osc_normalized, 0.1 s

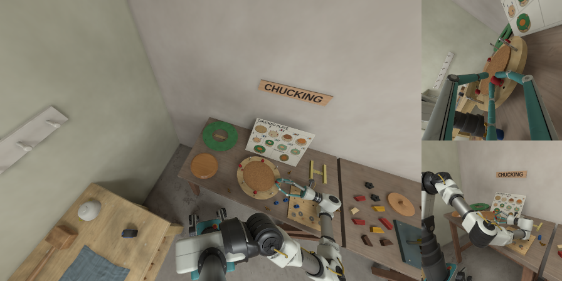R 264 -500 77, 61 79 -13, -6 -11 -99, 18, tips 0 -15 199, 14 8 200, -14 8 200. Base. Head -10 58. Camera 83 -24 1007, 52 -9 -85, -17 -98 -1

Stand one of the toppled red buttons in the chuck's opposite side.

[0.000, 0.000, 0.000, 0.000, 0.000, 0.000, 0.96, 0.000, 0.000, 0.000, 0.000, 0.000, 0.000, 0.000, 0.000, 0.000, 0.000, 0.000, 0.000, 0.000, 0.000]
